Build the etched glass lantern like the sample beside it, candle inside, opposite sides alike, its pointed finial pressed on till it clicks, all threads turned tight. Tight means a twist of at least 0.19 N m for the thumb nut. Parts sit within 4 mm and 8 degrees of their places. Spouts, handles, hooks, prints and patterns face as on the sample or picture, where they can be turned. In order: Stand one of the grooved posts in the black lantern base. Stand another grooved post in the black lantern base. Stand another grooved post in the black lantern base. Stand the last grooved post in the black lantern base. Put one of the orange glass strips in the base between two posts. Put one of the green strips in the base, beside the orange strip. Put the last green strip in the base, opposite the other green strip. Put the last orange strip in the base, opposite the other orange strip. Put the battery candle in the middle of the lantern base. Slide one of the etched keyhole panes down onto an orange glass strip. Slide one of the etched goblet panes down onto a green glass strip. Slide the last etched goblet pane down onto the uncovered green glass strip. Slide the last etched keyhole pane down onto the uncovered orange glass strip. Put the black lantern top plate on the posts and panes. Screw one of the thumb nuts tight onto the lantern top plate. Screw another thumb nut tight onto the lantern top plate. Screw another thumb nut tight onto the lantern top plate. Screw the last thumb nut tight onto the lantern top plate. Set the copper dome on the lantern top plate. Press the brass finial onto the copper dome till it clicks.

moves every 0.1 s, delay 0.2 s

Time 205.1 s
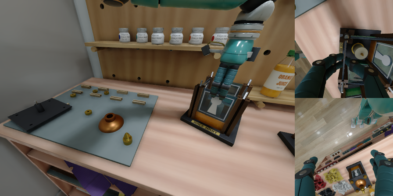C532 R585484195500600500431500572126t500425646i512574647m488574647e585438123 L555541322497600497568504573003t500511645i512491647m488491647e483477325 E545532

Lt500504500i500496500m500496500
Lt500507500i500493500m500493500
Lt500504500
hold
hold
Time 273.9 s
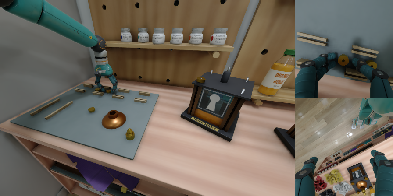C532 R586484197500600499429500571126t500425646i512574647m488574647e587439124 L442573387500600500401500510038t500528645i512473646m488473646e412479329 E545532

Lt500496500i500504500m500504500
Lt500495500
Lt500495500i500504500m500505500
L500500500t500495500i500504500m500504500
Lt500495500i500504500m500504500
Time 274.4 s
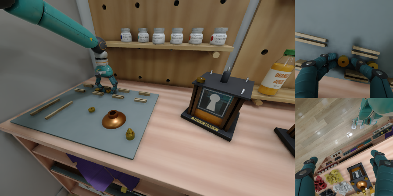C532 R586484197500600500429500571126t500425646i512574647m488574647e587439124 L442573387500600500401500510032t500525645i512476646m488476646e412478329 E545532

Lt500495500i500504500m500504500
Lt500495500i500504500m500504500
Lt500495500i500504500m500504500
Lt500501500i500504500m500499500
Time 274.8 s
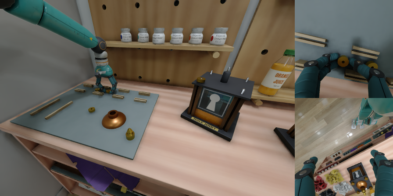C532 R586484197500600500429500571126t500425646i512574647m488574647e587439124 L442573387500600500401500510023t500520646i512480646m488480646e412478329 E545532

Lt500501500i500504501
Li500501500
Lt500492498i500503499m500506499
Lt500487495i500506497m500510497
